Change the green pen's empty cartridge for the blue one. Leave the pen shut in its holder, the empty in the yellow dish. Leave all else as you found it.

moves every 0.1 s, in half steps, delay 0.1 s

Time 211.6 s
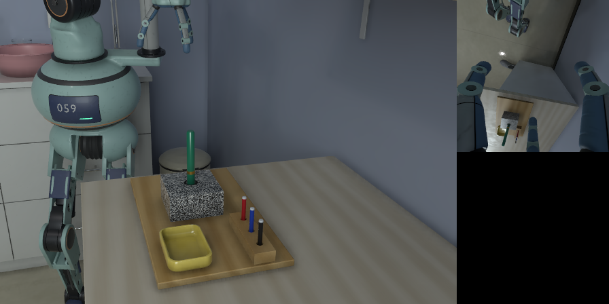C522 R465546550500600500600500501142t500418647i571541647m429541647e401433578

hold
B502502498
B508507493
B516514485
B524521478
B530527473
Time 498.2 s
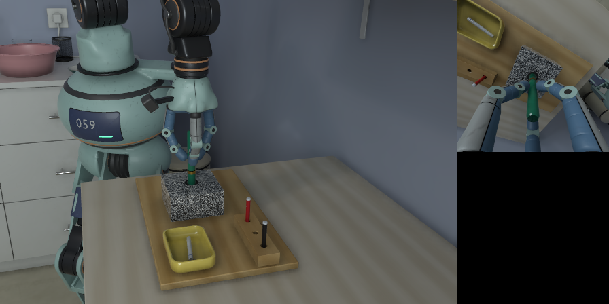C522 R484580446500600500476500597013t500486647i513507647m487507647e448460499

R499506502t500504499i498499499m502499499
R500506500t500509497i493496496m506497496
R500506500t500512495i489493493m510495493
R500506500501508498500t500513494i487491492m513493492
R499506502500548500500m512493493
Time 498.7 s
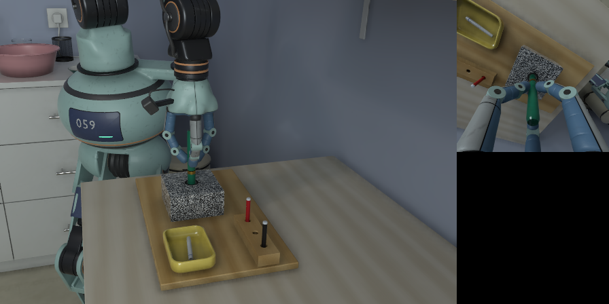C522 R484581446500600500476500597010t500487646i511507646m489506646e448460499

R497504501502590501500
R499504502502610501500m511492494
R499504502500614500500
R499504502500616500500
R499504502502616501500
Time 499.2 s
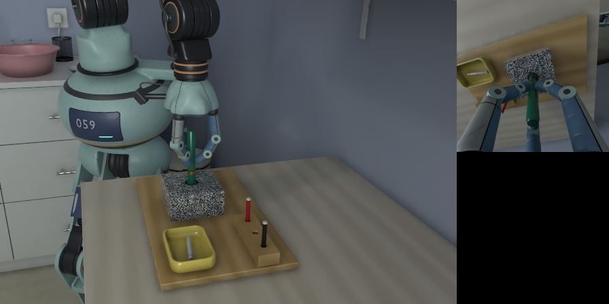C522 R484581446500600499559500581009t500487646i512506646m490507646e448460499

R499504502502614501500
R499504502500614500500
R499504502500614500500i487494493m511491493
R499504502500616500500
R499504502502616501500
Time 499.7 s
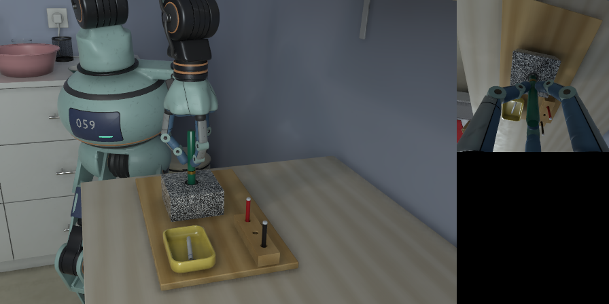C522 R484581446500600500599500486009t500487646i511506646m489507646e448460499

R499504502502614501500
R499504502500616500500
R501504503500614500500
R501504503500616500500
R500504500500614500500t500510495i487492493m511490493
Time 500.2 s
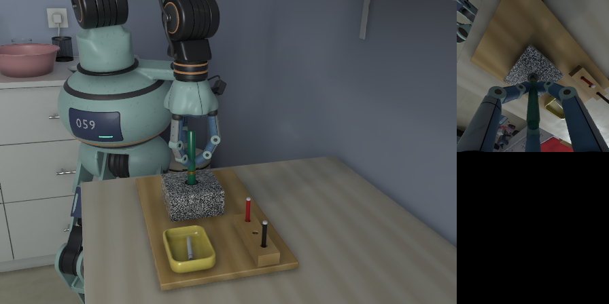C522 R484581446500600500535500407009t500488646i511507646m489507646e448461499

R500504500500616500500
R499504502500614500500
R499504502500614500500
R500504500500616500500
R500504500500616500500
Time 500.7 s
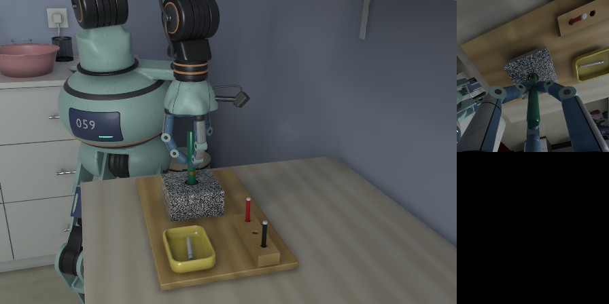C522 R484581446500600500434500425009t500488646i512507646m489507646e448460499

R499504502500614500500
R499504502500616500500
R500504500500614500500
R500504500500614500500
R500504500502606501500
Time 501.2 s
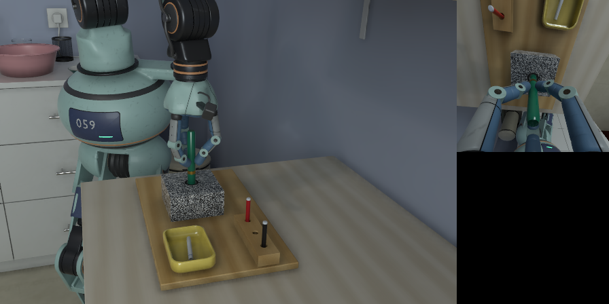C522 R484581446500600500402500521009t500487646i512506646m490507646e448460499

R500504500502568501500i486493492m510490493
R499504502500526500500
R499504502
hold
hold
R500502500
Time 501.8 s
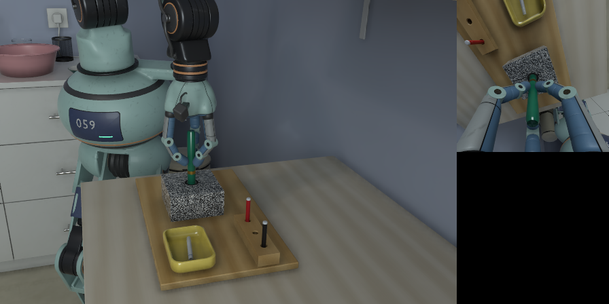C522 R484581446500600500419500559009t500487646i511506646m489506646e448460499

Rt500509496i490495495m507493495
Rt500503499i497498499m503497499
R500502500500498500500t500499500i501500500m499500500
Rt500497500i503502500m497501500
R500502500500492500500t500495500i504503500m496502500
R500500500500452500500t500491500i508505500m492505500
R500498500500410500500i506503500m494504500
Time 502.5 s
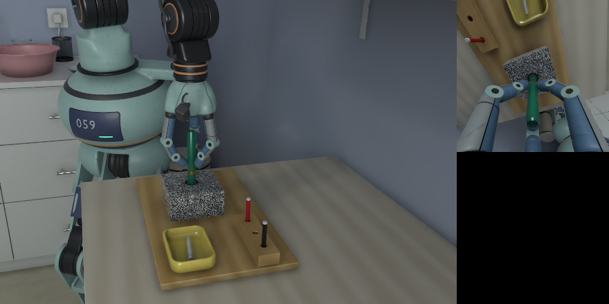C522 R484581446500600500415500552018t500482647i515509646m486508646e448461499

R500498500500390500500t500497499
R500498500500388500500m498501501
R500498500500388500500
R500498500500386500500
R500498500500386500500t500500501
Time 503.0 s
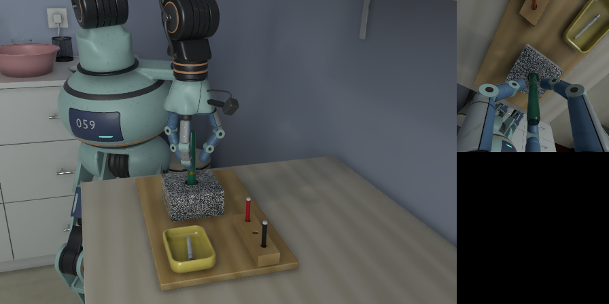C522 R484581446500600500411500454030t500477646i520511646m480512647e448460499

R500498500500388500500
R500498500500386500500
R500498500500386500500
R500498500500386500500
R500498500502386501500
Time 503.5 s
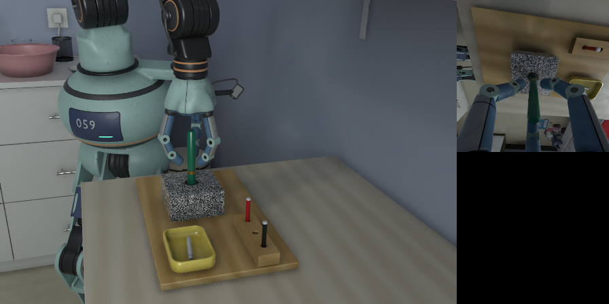C522 R484580446500600500499500400030t500477647i520511646m480512647e448460499

R500498500502388501500
R500498500500386500500
R500498500500388500500
R500498500500386500500
R500500500500386500500
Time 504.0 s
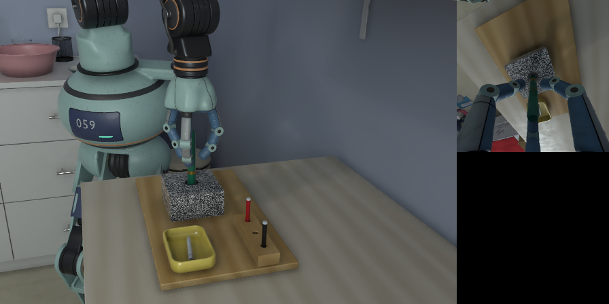C522 R484579446500600500587500450030t500477647i520511646m480512647e448460499

R500498500500386500500
R500498500500386500500
R500498500500388500500
R500498500500386500500
R500498500500386500500
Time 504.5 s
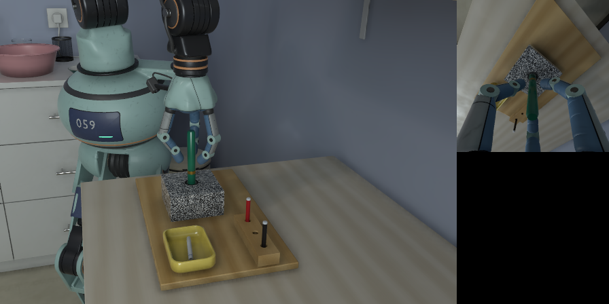C522 R484579446500600500585500552030t500477647i520511646m480512647e448459500

R500498500500386500500
R500498500500386500500
R500498500500386500500
R500498500500394500500
R500500500500436500500
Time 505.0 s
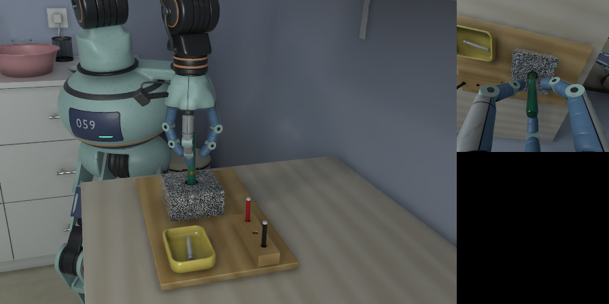C522 R484578446500600500495500600030t500477647i520511646m480512647e448459500

R500500500500476500500
hold
hold
hold
R500492500
R500480500
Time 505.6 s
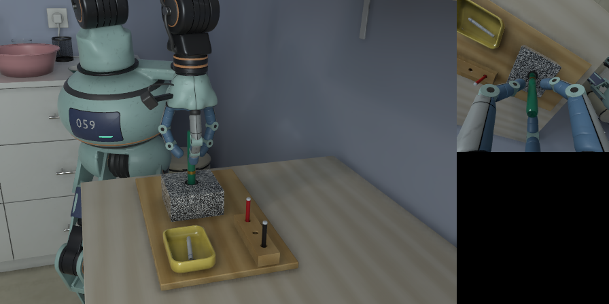C522 R484578446500600500476500597030t500477647i520511646m480512647e448459500

R500464500
R500450500
R500444500
R501444498
R501458498
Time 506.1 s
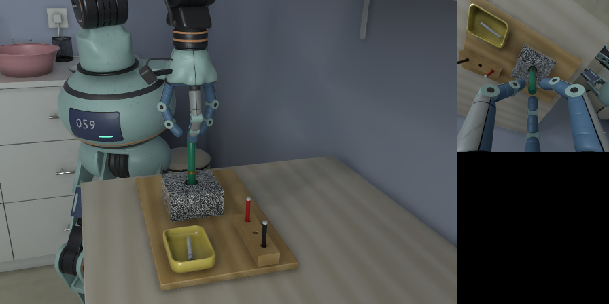C522 R484566446500600500476500597030t500477647i520511646m480512647e445454504

R501474498t500506500i496498501m505497500
hold
R501498498t500506500i496498500m505497500
Rt500506500i494497500m505497500
Rt500506500m505497500
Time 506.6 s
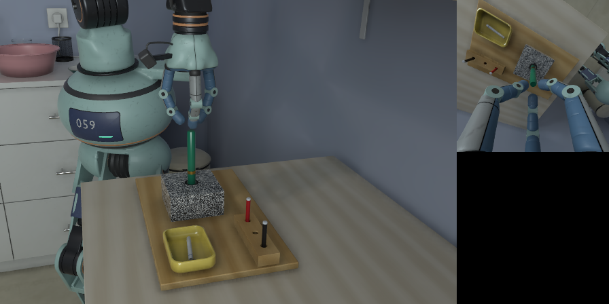C522 R484561446500600500476500597019t500484647i516509647m485509647e444452506

R500506500t500506500i495497500m505497500
R500512500t500506499i494497499m506497499
R500516500t500506499i494497499m506497499
R500518500t500505500i495497500m505497500
R499520502i496497500m504497500
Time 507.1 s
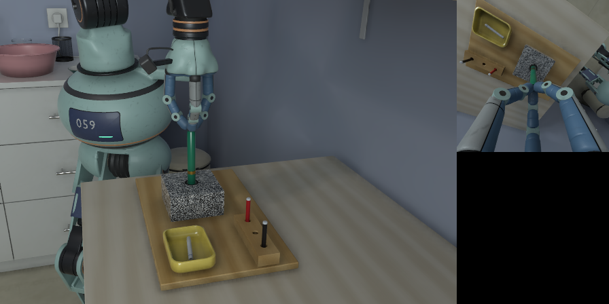C522 R484564446500600500476500597001t500493647i508505647m492505647e444453505

R499520502t500501499i499499499m502499499
R498526499t500506496i492496495m508495495
R498532499
hold
hold
hold
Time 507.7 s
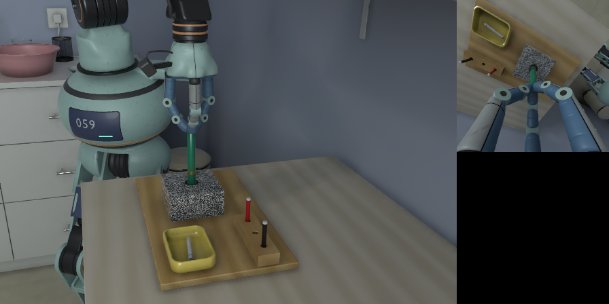C522 R484565446501600499476501597000t500494646i508504646m493504646e445454505

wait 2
R498532499502528501500
R498532499502558501500
R498532499501568503500
R498532499501570503500
R497532501502570501500
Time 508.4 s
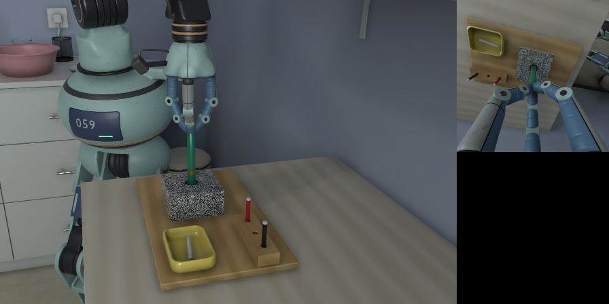C522 R484565446501600499509501600000t500494646i508504646m493504646e445454505

R497532501504570501500
R497532501504570501500
R497532501501570503500
R497532501501570503500
R497532501504564501500
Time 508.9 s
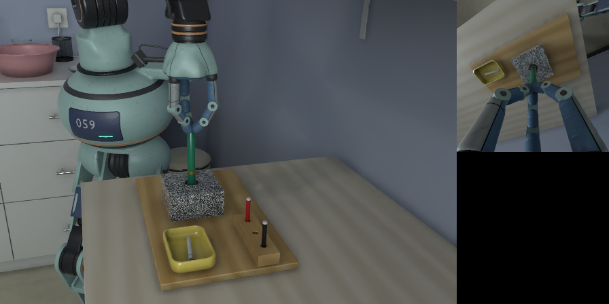C522 R484565446501600499568500573000t500494646i508504646m493504646e445454505

R497532501504542501500
hold
hold
hold
R497532503501528503500
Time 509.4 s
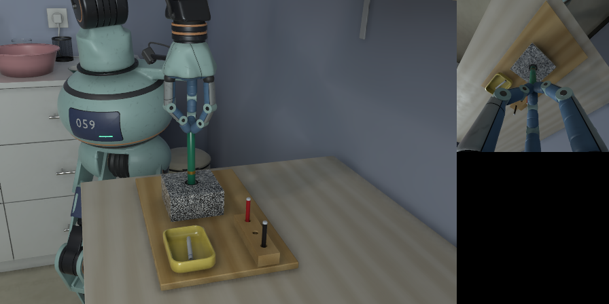C522 R484565446501600499587500549000t500494646i508504646m493504646e444454505

R497532503501558503500
R497532503504570501500
R499532504504570501500
R499532504504570501500
R499532504504570501500
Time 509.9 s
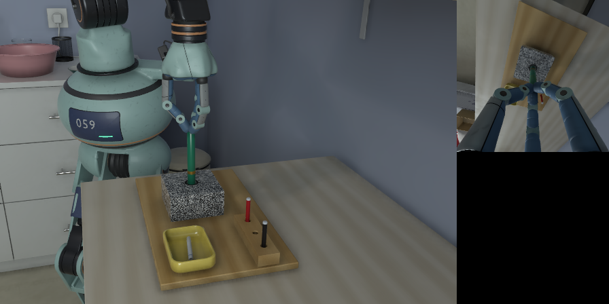C522 R484565446501600499600499504000t500494646i508504646m493504646e444453505

R499532504504570501500
R499532504503564503500
R499532504503542503500
hold
hold
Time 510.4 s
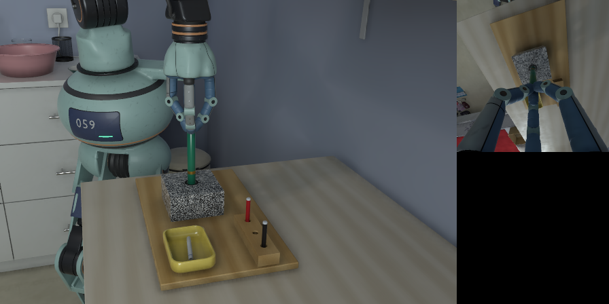C522 R484565446501600499587499450000t500494646i509503646m493505646e445453505

hold
R500532504502530501500
R500532504502560501500
R500532504504568501500
R500530504504570501500
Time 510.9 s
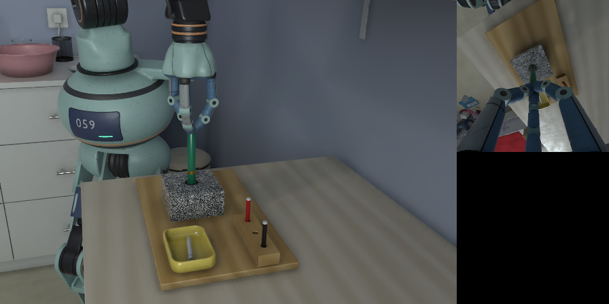C522 R484565446501600499573498432000t500494646i510503646m494506646e444453505

R500530504504570501500
R503530503502570501500
R503530503502570501500
R503530503502566501500
R504530501502542501500
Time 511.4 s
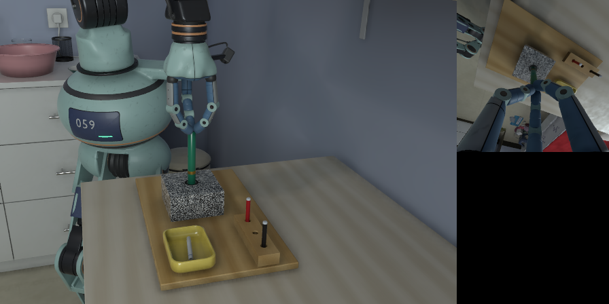C522 R484565447501600499517499402001t500496645i512502647m495509646e444453505

Rt500504499i486497494m507488495
Rt500505498i485496493m508488494
Rt500506498i484496492m509487493
Rt500506497i483495491m510486492
R504524501503486503500t500507497i482495491m511486492
R502518501503470503500t500508496i481494489m512485490
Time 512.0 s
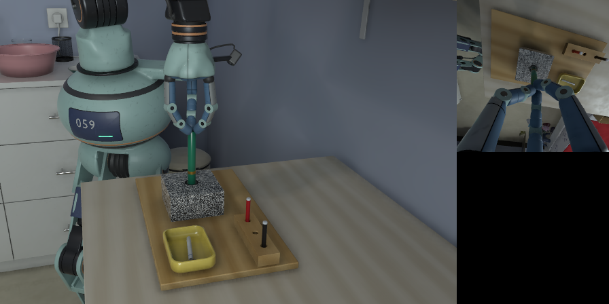C522 R484565447501600499499499400002t500497644i512502647m496510647e445453505

R503510499502464501500t500509496i480493489m513485490
R502504501502464501500t500510495i479492488m515484488
R502494501500470500500
R502486501500478500500t500511494i479492487m518486487
R501478503t500505496i486495491m511490491
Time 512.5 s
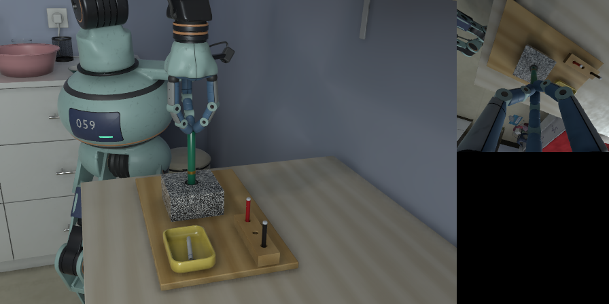C522 R484564447500600500528500404000t500497645i509502647m495507647e444453506

R499470502t500497499i495500496m501496497
R491456512t500479502i512509500m484506501
R484442524t500468502i523516500m472512501
R479436539t500466502i531520501m465517501
R477442545t500475500m475513500
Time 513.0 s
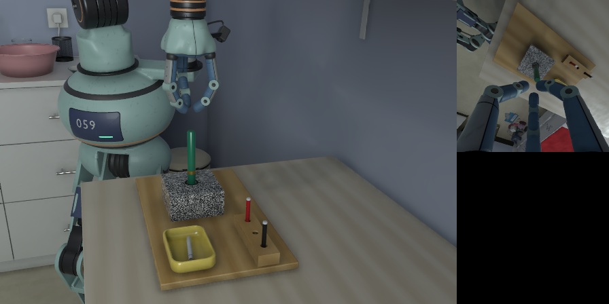C522 R482554450500600500533500406026t500477647i518510646m483511646e441448511

R480460535
R488478521
R495490509t500498500i502501500
hold
hold
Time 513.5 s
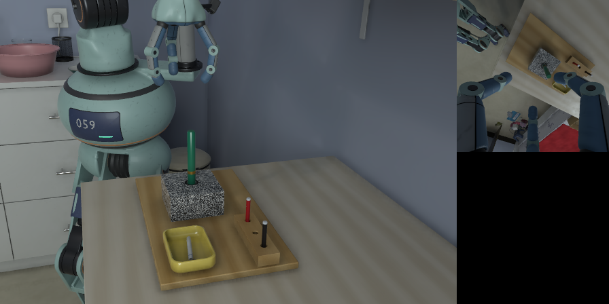C522 R478544458500600500533500406079t500453647i541524646m459524646e435441520

hold
hold
hold
hold
hold
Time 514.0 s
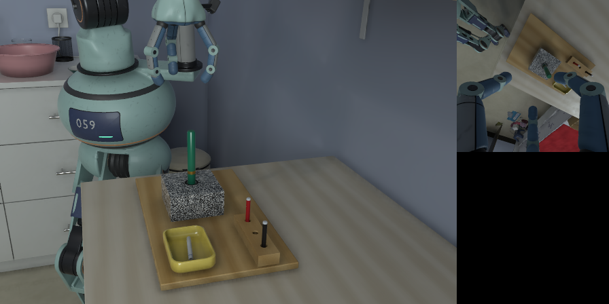C522 R478544458500600500533500406079t500452647i541524647m459524646e435441520

hold
hold
hold
hold
hold
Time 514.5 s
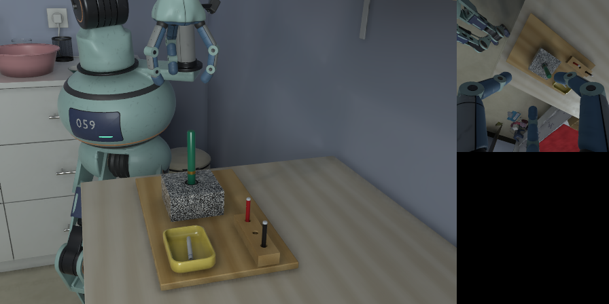C522 R478544458500600500533500406079t500452647i541524647m459524646e435441520

done
